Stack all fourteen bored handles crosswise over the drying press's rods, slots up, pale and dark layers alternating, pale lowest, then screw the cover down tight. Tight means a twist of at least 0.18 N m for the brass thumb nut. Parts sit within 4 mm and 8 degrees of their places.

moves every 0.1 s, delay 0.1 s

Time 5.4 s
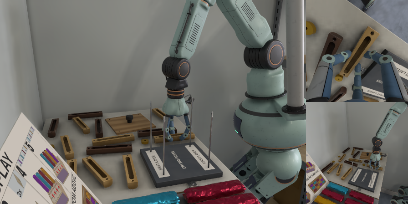C519 R518606475500600500527500404033t500476648i520514647m480514647e554470504

hold
hold
R500486500
R500470500
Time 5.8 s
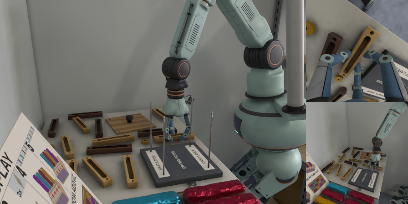C519 R518606475500600500527500404033t500475647i520513646m480513647e554470504

R500456500
R500449500
R500446499500505500500
R500447498500513500500
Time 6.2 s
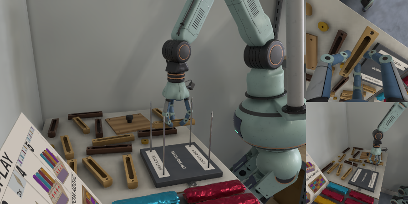C519 R518589475500600500527500404033t500475647i520513646m480513647e564461510

R501450493500523500500
R503453488500531499500
R505458480501534499500
R507461473501535500500
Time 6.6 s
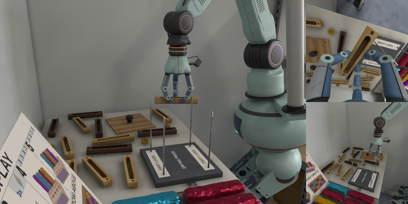C519 R519567472500600500496500400033t500475647i520513646m480513647e576454516

R509468467500535500500
R510472463500536500500
R511477459500536500500
R512483457500535500500
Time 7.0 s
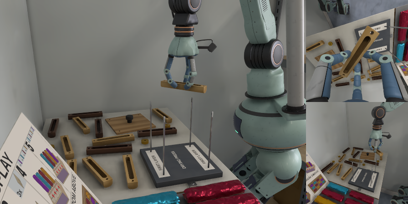C519 R523551458500600500445500416033t500475647i520513646m480513647e579453514

R512497458500535500500
R511510463499534500500
R507518476499527500500
R503520490499520500500
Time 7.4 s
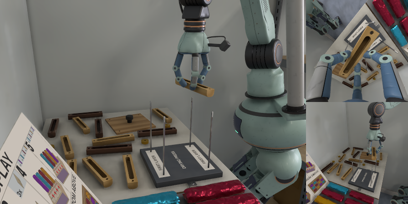C519 R529549441500600501411500454033t500475647i520513646m480513647e577455505

R501513498499510500500
R500505501
hold
R500500500500500500500
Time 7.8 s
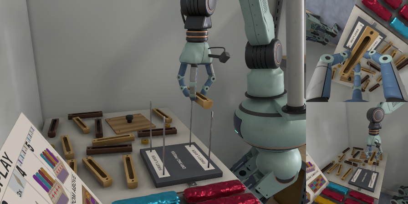C519 R530555438500600500404500471033t500475647i520513646m480513647e576457503

hold
hold
R505501500500500499500
R509502501500501497500
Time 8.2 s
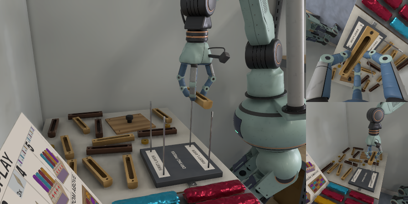C519 R530555438500600500404500471033t500475647i520513646m480513647e576457503

R509502501500501497500
R507502501500500498500
R505503500
R502504500500500499500
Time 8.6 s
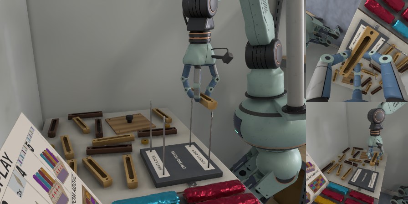C519 R533556438503600500404503472033t500475647i520513646m480513647e576457503

R500505500
R499505500
R500506500
R500509500
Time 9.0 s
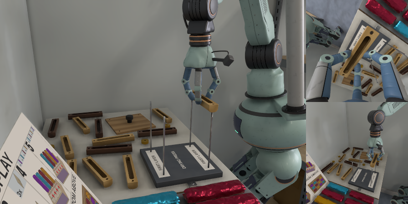C519 R534558438504600500404504472033t500475647i520513646m480513647e576457502

R500516500
R500524500
R500533500
R501541500
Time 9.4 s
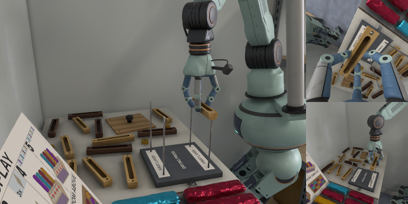C519 R534565438504600500404504472033t500475647i520513646m480513647e574459500

R501547501
R500547501
R500547501
R500543500
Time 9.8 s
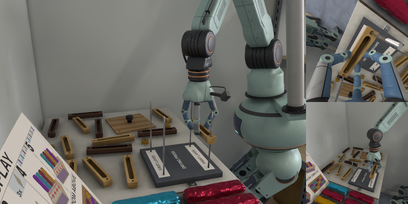C519 R534585438504600500404504472033t500475647i520513646m480513646e567465493

R500534500
R501525501
R501514501
R500506500
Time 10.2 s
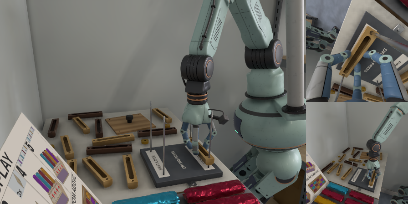C519 R534600438504600500404504472033t500475647i520513646m480513646e562472486

R500502500t500504499i502498500m498498500
Rt500506498i503498500m496497500
Rt500508497i504497500m495496500
Rt500512496i504495500m495494500
Rt500510497i501497500m499497500
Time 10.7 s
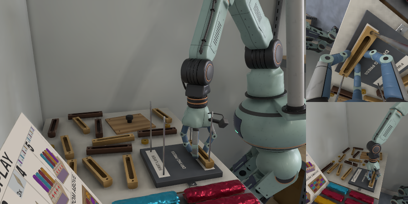C519 R534602438504600500404504472036t500474647i522514647m478514647e561473486

Rt500503499i500498500m500498500
Rt500498500i500500499m501500500
Rt500495500i502501500m498501500
R500498500t500494500i504502500m496502500
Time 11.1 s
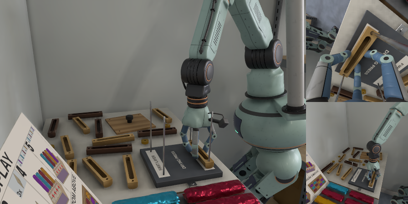C519 R534602438504600500404504472037t500475647i522515647m477515647e561473486

R500486500t500489499i510505500m490504499
R500472501t500493499i508503500m492503499
R498459506500499500500i505501500m495501500
R496453514500498500500
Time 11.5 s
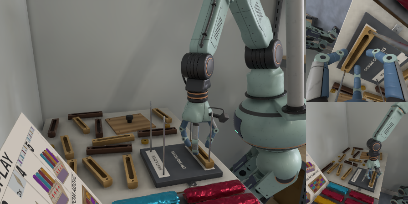C519 R534596438504600500404504472054t500464647i529518647m471518646e564470488

R492462529500498501500t500501500
R488475542500498501500
R486489549500498500500
R486500552501498500500
